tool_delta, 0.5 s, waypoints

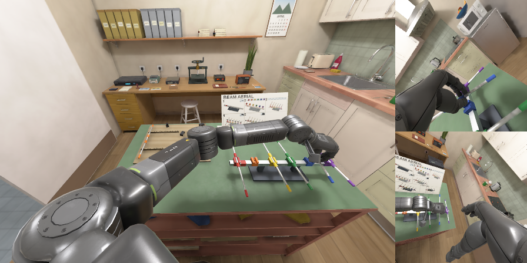R 373 37 176, 0 100 0, 62 0 79, 96, tips 15 -12 123, 21 106 124, 4 106 125, -13 107 122, -28 104 102. L 473 413 353, 33 93 15, -94 31 12, 5, tips 14 -36 125, 24 -56 125, 6 -58 126, -10 -43 56, -22 -42 51. Base. Head 38 36. Camera 556, -1 61 79, 100 2 0

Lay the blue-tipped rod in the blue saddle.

R501500500 L506493532502493500495t501481493i498508497m500511495r500500500l501501501 B500500500
